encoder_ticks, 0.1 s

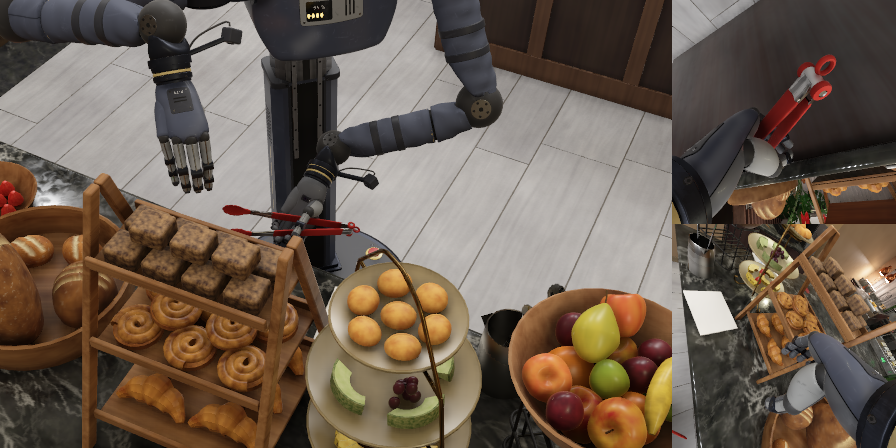R joints 101 83 -83 130 -105 78 -131, 447 -320 311, 0 0 -100, 100 0 0, 75, tips 15 4 124, 21 93 126, 4 95 125, -13 95 121, -27 88 110. L joints 31 13 -110 96 -46 -57 -70, 332 -138 -22, 80 -55 21, -2 34 94, 0, tips 15 -39 122, 21 -55 125, 4 -54 125, -13 -69 121, -28 -59 109. Torso joints 783. Camera 1524 -438 1249, -67 22 -71, 30 95 1
3195,2989,1101,3530,851,2932,559,75,15,4,124,21,93,126,4,95,125,-13,95,121,-27,88,110,2397,2197,796,3145,1519,1405,1251,0,15,-39,122,21,-55,125,4,-54,125,-13,-69,121,-28,-59,109,783

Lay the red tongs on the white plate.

3195,2989,1101,3530,851,2932,559,53,15,18,124,21,84,125,4,83,125,-13,83,121,-27,79,109,2408,2209,796,3170,1531,1402,1234,0,16,-52,118,21,-48,122,4,-51,123,-13,-68,121,-27,-60,110,783
